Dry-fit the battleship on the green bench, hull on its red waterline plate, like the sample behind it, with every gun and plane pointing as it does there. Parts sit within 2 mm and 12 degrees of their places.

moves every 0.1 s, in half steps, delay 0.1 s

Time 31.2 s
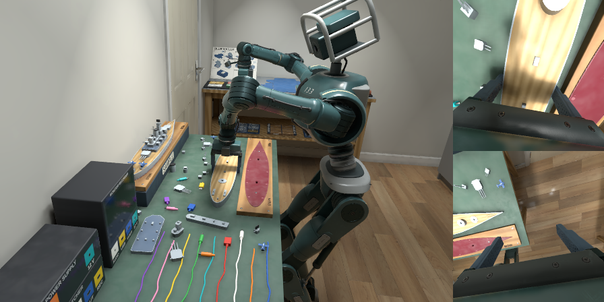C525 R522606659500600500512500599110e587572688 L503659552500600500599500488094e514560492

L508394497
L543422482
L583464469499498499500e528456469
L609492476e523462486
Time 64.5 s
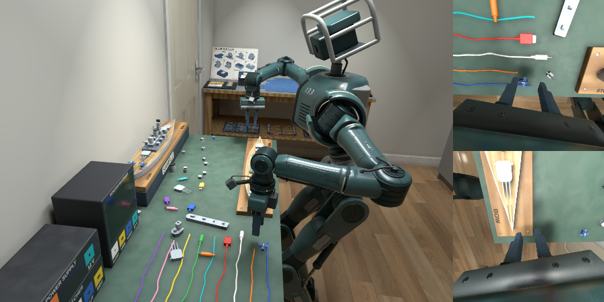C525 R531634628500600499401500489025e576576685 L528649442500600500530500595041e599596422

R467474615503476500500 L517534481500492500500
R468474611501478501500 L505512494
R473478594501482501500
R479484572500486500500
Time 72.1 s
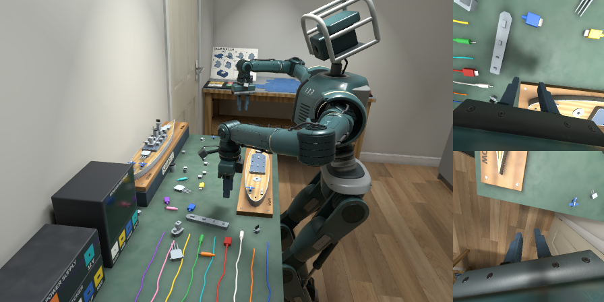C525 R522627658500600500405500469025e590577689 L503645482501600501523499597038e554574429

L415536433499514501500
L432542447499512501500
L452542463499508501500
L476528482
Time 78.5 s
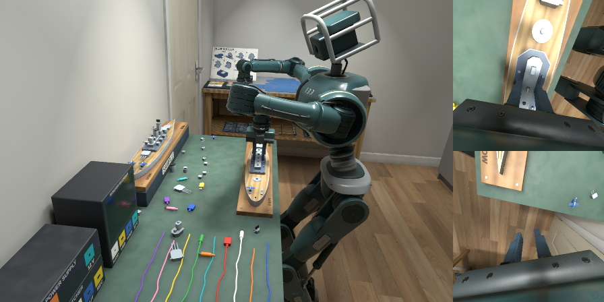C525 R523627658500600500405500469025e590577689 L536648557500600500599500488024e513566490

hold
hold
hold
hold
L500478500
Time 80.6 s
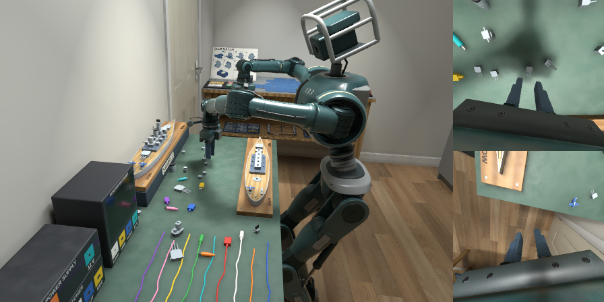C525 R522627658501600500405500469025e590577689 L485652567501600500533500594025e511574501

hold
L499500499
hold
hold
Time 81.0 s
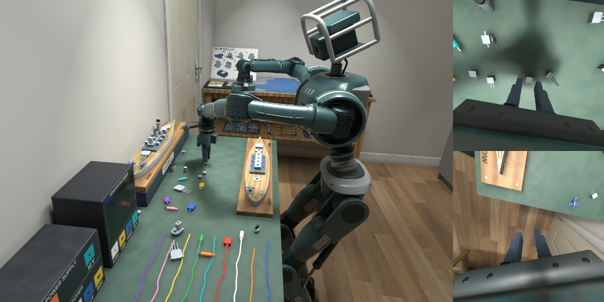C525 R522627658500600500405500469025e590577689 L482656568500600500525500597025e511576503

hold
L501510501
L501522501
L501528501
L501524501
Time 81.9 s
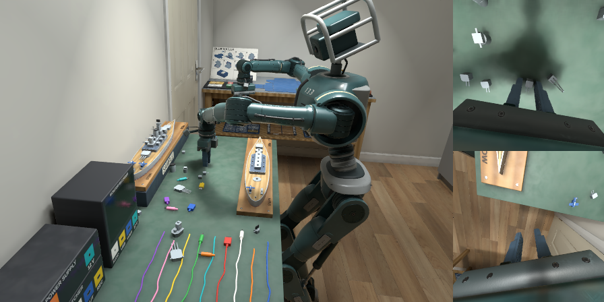C525 R522627658501600500405500469025e590577689 L483661568500600500525500597025e511579503

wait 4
L500500500500500500496
L500500500500500500504
hold
hold
L500480500
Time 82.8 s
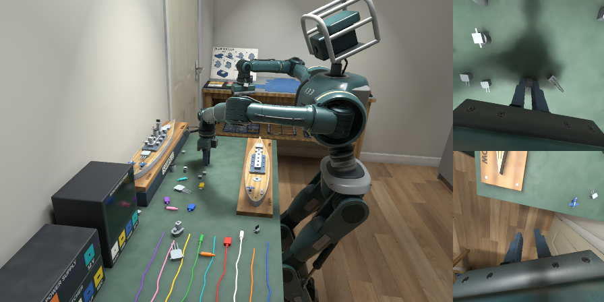C525 R522627658501600500405500469025e590577689 L483661568500600500525500597013e511579503

L506458500
L532446497500498500500
L565452493500496500500e505448473
L592460490500494500500
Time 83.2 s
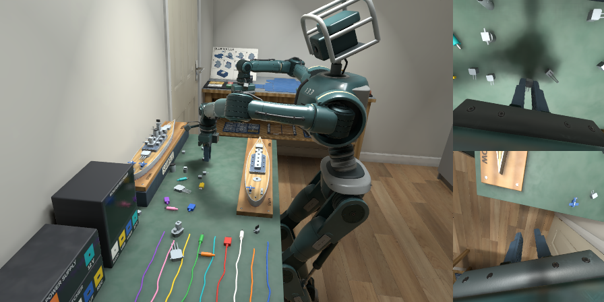C525 R522627658501600500405500469025e590577689 L485654568500600500525500597013e511574501

L603466490500492497500
L608472489500492497500
L608474489499492499500
L608474489499492499500
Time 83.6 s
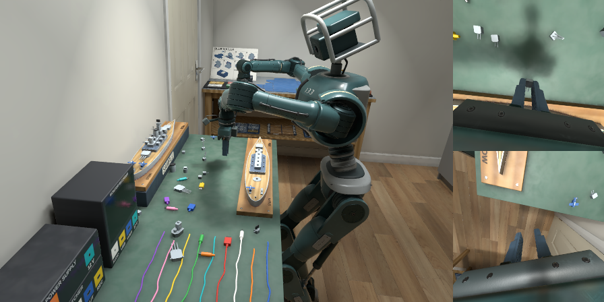C525 R522627658501600500405501469025e590577689 L505646566500600500520500598013e513564495

L607474491500492497500
L608476489501492499500
L607482491500492500500e512464516
L593494492499494499500
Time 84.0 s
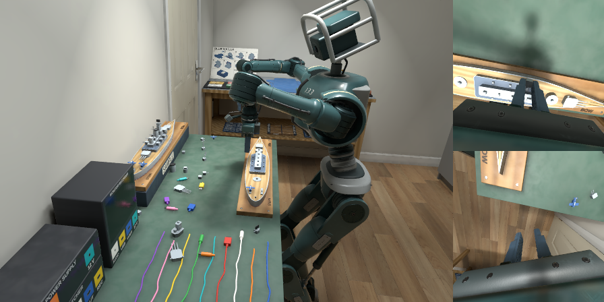C525 R522627658501600500405501469025e590577689 L528641563500600500514500599013e515557494

L575506494499494499500
L544520496
L517528499
L500522500
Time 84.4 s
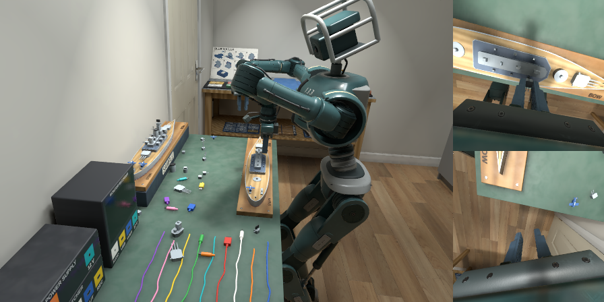C525 R522627658501600500405500469025e590577689 L543642562499600500510500599013e517554500

hold
L500500500
hold
hold
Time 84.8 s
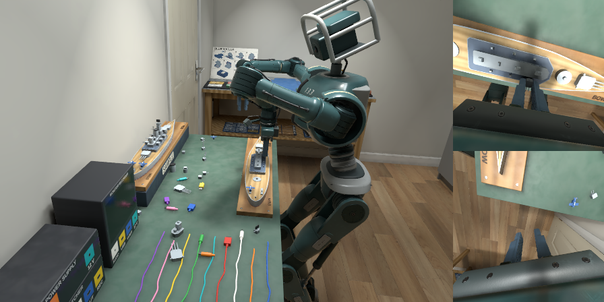C525 R522627658500600500405500469025e590577689 L543644562500600500510500599013e516555500

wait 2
L500504500500502500500
L500508500500504500500
L500510500
L500510500
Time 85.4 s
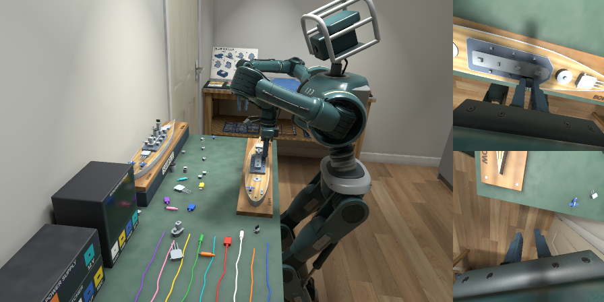C525 R522627658501600500405500469025e590577689 L543645562500600500512500599013e516556501

L500510500
L499510501
L499506501
L500504500
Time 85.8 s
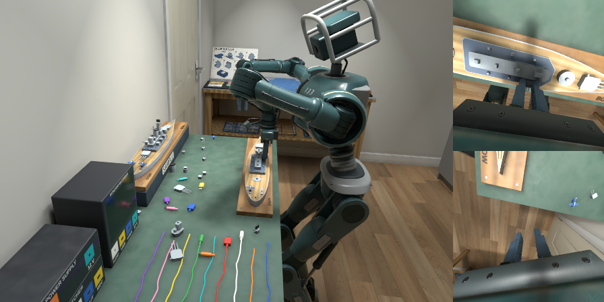C525 R522627658501600500405500469025e590577689 L543647562500600500512500599013e515557501

hold
hold
hold
L500502500501500499510
L500502500501500499506
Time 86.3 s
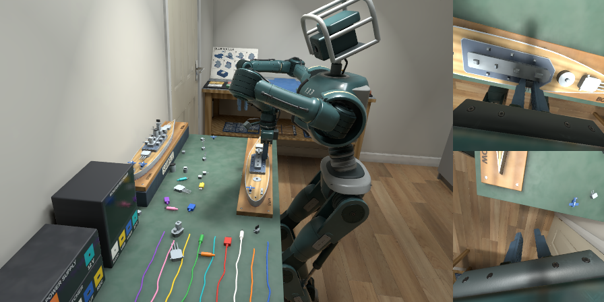C525 R522627658501600500405500469025e590577689 L543648562500600500512500599013e515557502

L500502500500500500500
hold
hold
hold
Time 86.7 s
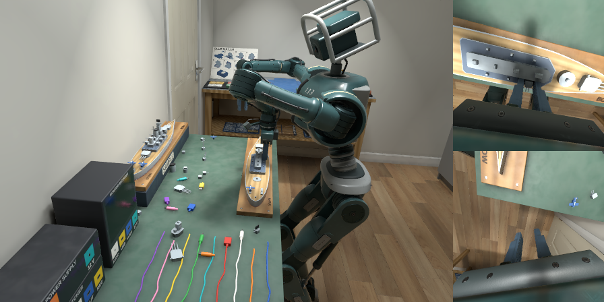C525 R522627658501600500405500469025e590577689 L543648562500600500512500599019e515557501

L500478497
L494460498
L464456492500498500500
L430470483500494500505
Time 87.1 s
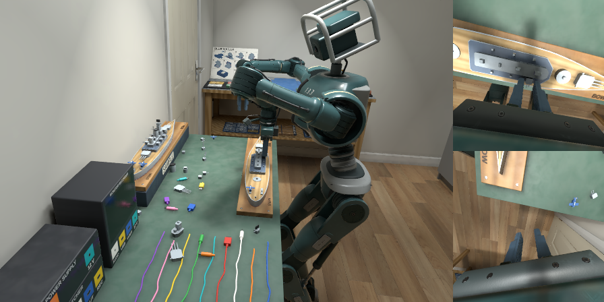C525 R523627658500600500405500469025e590577689 L542643561500600500512500599019e516555499

L402490478500492500500
L391510473500490500500
L388522473500490500500e496526462
L386526471500490500500e497524470
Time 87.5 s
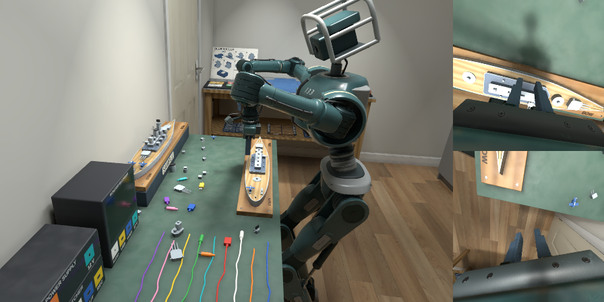C525 R522627658500600500405500469025e590577689 L522642557500600500506500600024e516557488

L387526474500492500500
L387526474499492501500
L389530474499490501500
L395534474500490503500
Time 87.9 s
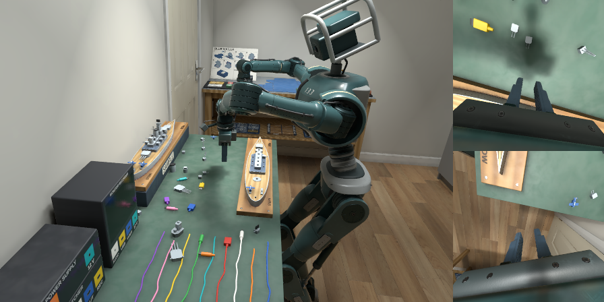C525 R522627658500600500405500469025e590577689 L498647551501600500499500600024e515563483

L417540480501492501500
L441542488
L471528496
hold
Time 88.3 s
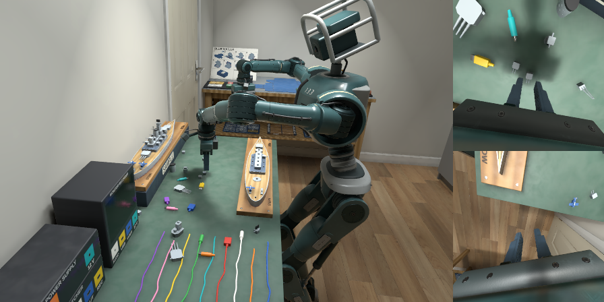C525 R522627658501600500405500469025e590577689 L483655547501600500495500600024e513571484

hold
hold
hold
L500512500
L500524500
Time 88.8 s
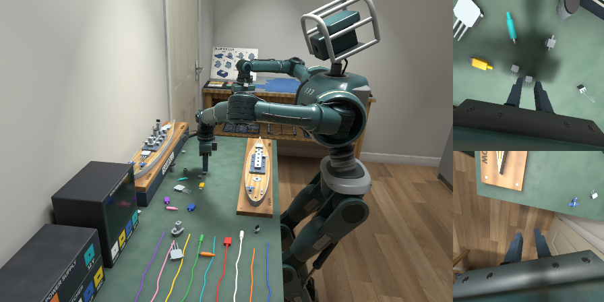C525 R522627658501600500405500469025e590577689 L483656547500600500495500600024e513572484

L500528500
L500522500
L501512501
hold
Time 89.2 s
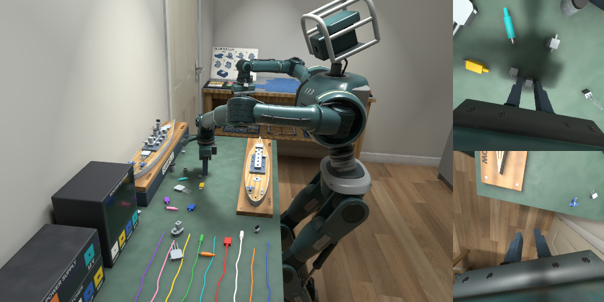C525 R522627658501600500405500469025e590577689 L482660547500600500495500600024e512574485

hold
L500500500500500500486
hold
hold
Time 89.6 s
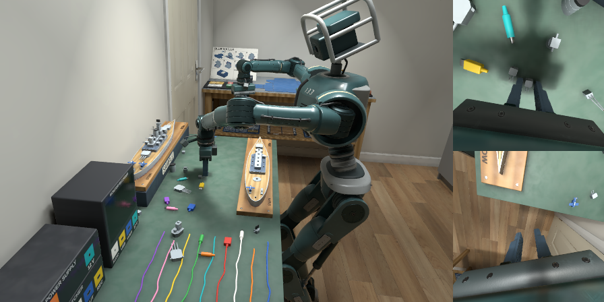C525 R522627658501600500405500469025e590577689 L483661547500600500495500600020e512574485

hold
L500500500500500500496
L500500500500500500496
L500500500500500500505
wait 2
L500478500
L507456498
L540444498500502500500
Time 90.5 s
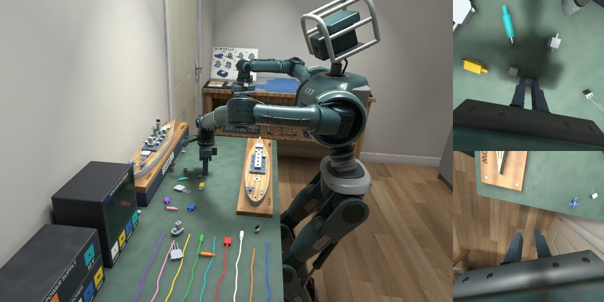C525 R522627658501600500405501469025e590577689 L483660547500600500495500600014e512574485

L578446494500506500500e517448469
L607452491499510499500
L620460489499510499500
L625466488499510499500
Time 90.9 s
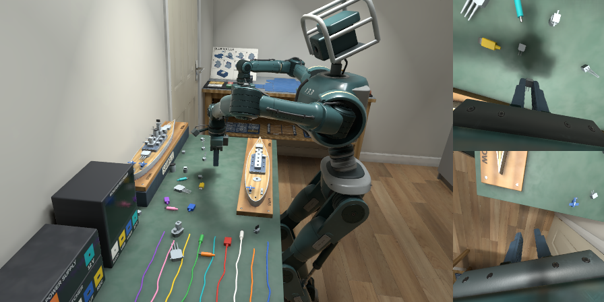C525 R522627658501600500405501469025e590577689 L496648546500600500499500600014e516564479

L628468488500508500500
L628472488501510499500e516466491
L625476488500510497500e513466501
L613490490500508497500
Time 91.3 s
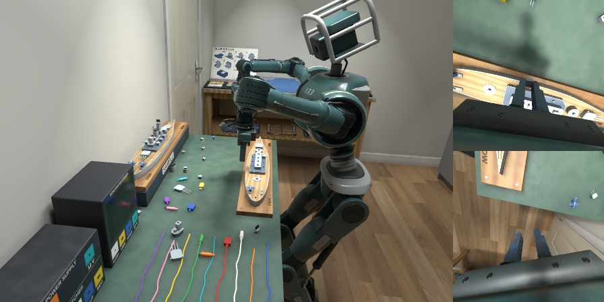C525 R522627658501600500405500469025e590577689 L522642544499600500505500600014e519556474

L593506492499506499500
L555520495
L521528500
L503522500
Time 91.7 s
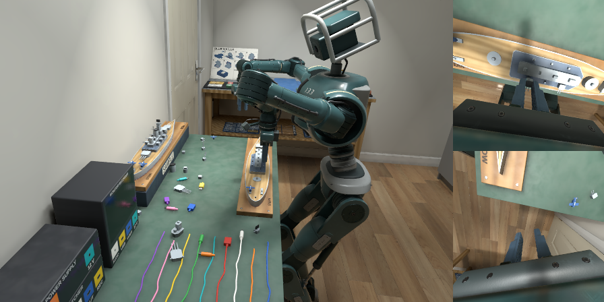C525 R523627658501600500405500469025e590577689 L541642542499600500510500600014e519553478

hold
L500500500
hold
L500500500500502500500
hold
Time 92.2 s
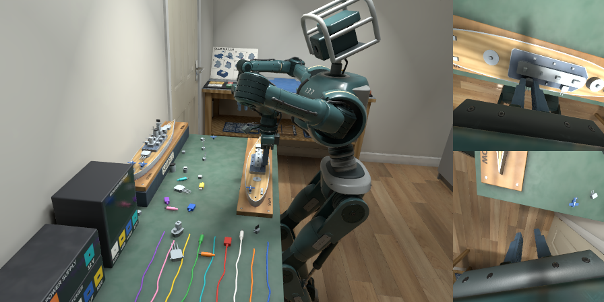C525 R522627658501600500405500469025e590577689 L541644542500600500510500600014e518555479

hold
L500502500500502500500
L500506500500504500500
L500510500
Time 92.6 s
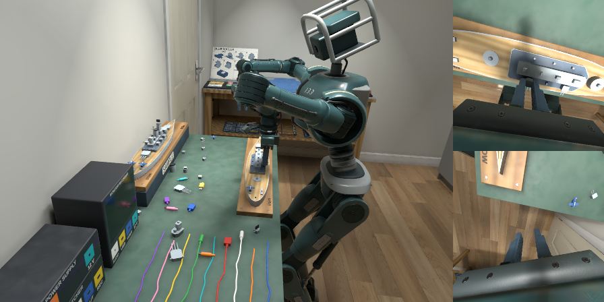C525 R522627658501600500405500469025e590577689 L541645542500600500512500599014e518555479

L500510500
L500510500
L499510499
L499508499
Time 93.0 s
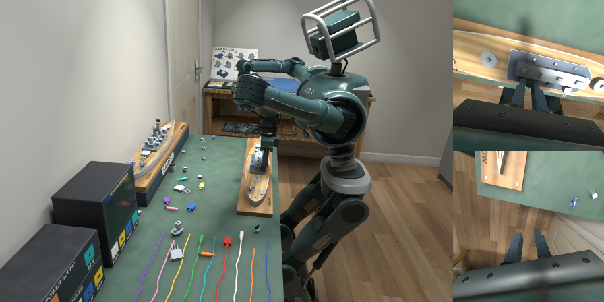C525 R522627658501600500405500469025e590577689 L541647542500600500512500599014e518557479

L500504500
hold
hold
L500502500
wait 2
L500502500500500500510
L500502500500500500506
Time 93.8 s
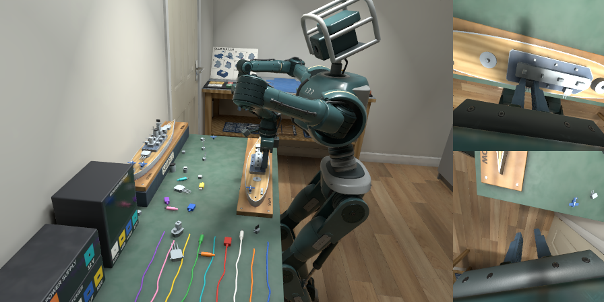C525 R522627658500600500405500469025e590577689 L541647542500600500512500599014e518557479

hold
hold
hold
hold
L500480500
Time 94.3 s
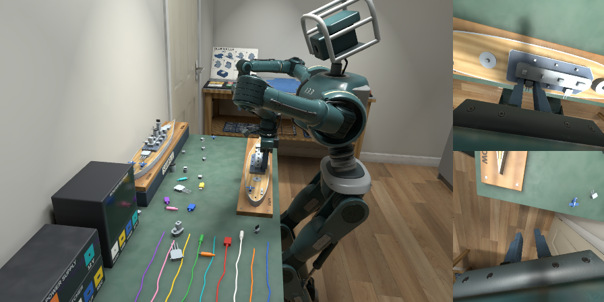C525 R522627658501600500405500469025e590577689 L541648542500600500512500599020e517557480

L494460500
L463456499e518476471
L428468497500500500505e516488464
L401490495e508508467
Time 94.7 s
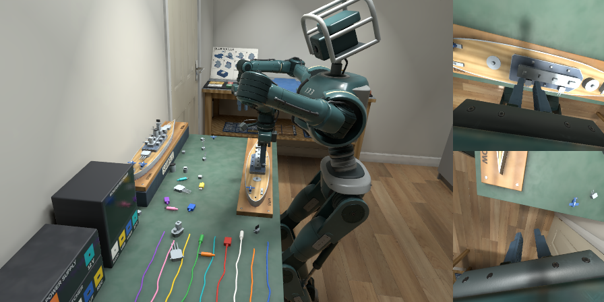C525 R523627658500600500405500469025e590577689 L536641542500600500512500599020e520554476

L388510494e499522477
L385522494500498500500e492528491
L382524494
L383526493
